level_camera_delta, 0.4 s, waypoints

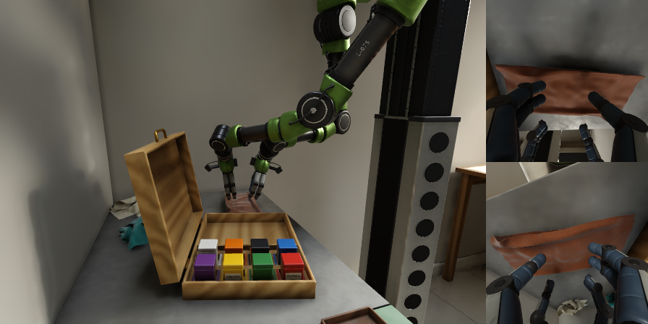R 38 340 970, -30 95 -8, 9 -5 -99, 63, tips 0 -41 145, 12 40 146, -12 40 146. L -48 340 964, 14 99 -3, -7 4 100, 64, tips 0 41 145, 12 -39 146, -12 -40 147. Base. Camera 399, 0 22 98, 100 0 0

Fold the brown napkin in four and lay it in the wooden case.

R498541499500500500501t500501500i500500500m500499500 L502543500500500500501t500499500i500500500m500500500 B500500500
